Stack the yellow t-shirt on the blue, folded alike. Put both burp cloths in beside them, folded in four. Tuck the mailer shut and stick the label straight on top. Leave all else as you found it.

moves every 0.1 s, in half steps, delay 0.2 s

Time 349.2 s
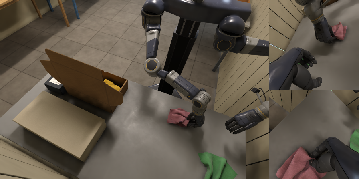C554 R592709342461591517583542463000t516540624i522551626m508550626r487547622l472549610e533649393 L639684324500600500596500528040t515481624i521426625m504426625r488425622l472423610e698621396

R505498497493500483500t500495499i499510500m498512499r500516500l499516500
R508498497494500486500t500487500i500514500m499513500r499520501l500517500
R511498497495500488500t500484501i500515499m499515500r500511500
R508498497495500490500t500490501i500508499m500508500r501504499l501506499
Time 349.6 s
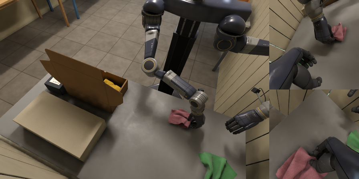C554 R594709340472595512587531462008t515536623i521560626m504559625r487563622l471563610e528651394 L639684324500600500596500528040t515481624i521426625m504426625r488425622l472423610e698621396

R508500497495500490500t500497501i500502500m500503500r501500499
R508500497497500489500l501501500
R508498497497500489500i500499500
R508498497494500489500i500499500
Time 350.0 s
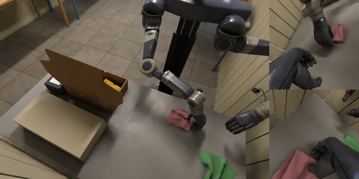C554 R597709339479597510589523461025t515527624i521567625m504567625r488567621l472569609e527653395 L639684324500600500596500528040t515481624i521426625m504426625r488425622l472423610e698621396

R508498497494500492500
R508498497497500495500
R510498498498500496500
R510498498497500495500
